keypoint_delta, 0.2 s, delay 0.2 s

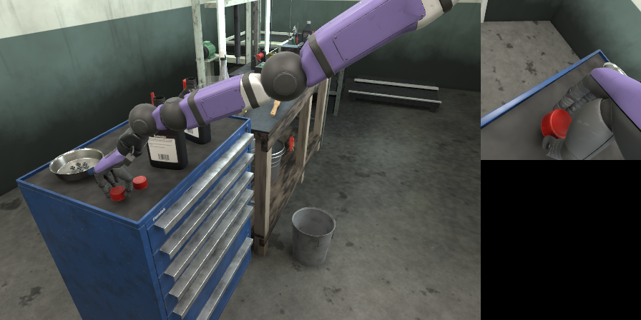R -337 496 659, 1 100 0, -100 1 10, 32, tips 15 20 122, 21 68 123, 4 68 123, -12 61 120, -28 63 108. Base. Camera 1482, -1 52 85, 100 2 0

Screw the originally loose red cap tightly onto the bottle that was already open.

R499456499486500502515500499t501516496i499490498m500494498r500500500l500500500 B500500500
